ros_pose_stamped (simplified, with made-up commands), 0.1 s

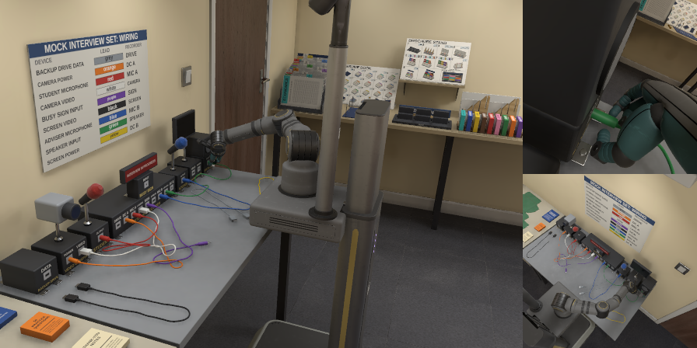R 563 -360 28, 42 -4 -91, -8 -100 0, 11, tips 14 23 90, 14 56 91, 5 37 60. Base. Camera -334 1544 806, 31 -88 -36, -94 -34 4
pose: {position: {x: 0.5631, y: -0.3596, z: 0.0284}, orientation: {x: 0.975, y: -0.041, z: 0.216, w: 0.011}}
gripper: {position: 0.0109}
thumb: {thumb_x: 0.0142, thumb_y: 0.0232, thumb_z: 0.0900}
index: {index_x: 0.0144, index_y: 0.0562, index_z: 0.0914}
middle: {middle_x: 0.0052, middle_y: 0.0371, middle_z: 0.0596}
base: {forward: 0.0000, left: 0.0000, turn_left: 0.000}

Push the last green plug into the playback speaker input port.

pose: {position: {x: 0.5629, y: -0.3597, z: 0.0291}, orientation: {x: 0.975, y: -0.041, z: 0.216, w: 0.011}}
gripper: {position: 0.0108}
thumb: {thumb_x: 0.0143, thumb_y: 0.0232, thumb_z: 0.0900}
index: {index_x: 0.0145, index_y: 0.0560, index_z: 0.0915}
middle: {middle_x: 0.0052, middle_y: 0.0371, middle_z: 0.0636}
base: {forward: 0.0001, left: 0.0000, turn_left: 0.000}
